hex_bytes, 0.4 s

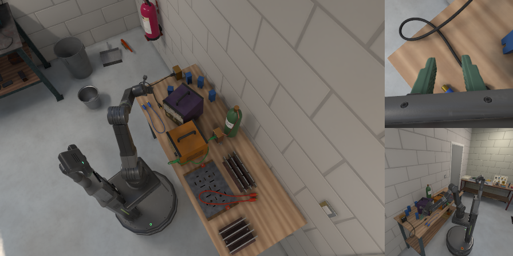R -354 1653 1143, 9 80 59, 99 0 -16, 35. Base. Camera 1793, -2 90 44, 100 2 0

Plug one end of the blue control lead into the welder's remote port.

6EF80A972800800800AE8800800800
